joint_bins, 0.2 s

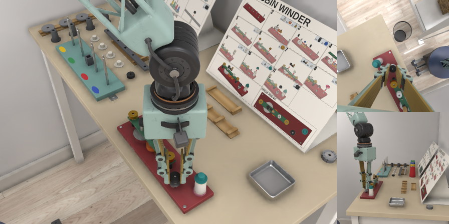R joints 35 37 105 0 37 89, 649 -429 890, 0 0 -100, -83 55 0, 24. Torso joints 57. Camera 358 -846 1602, 39 59 -71, 83 -56 -1

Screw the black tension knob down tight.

128 128 128 128 128 191 21 128
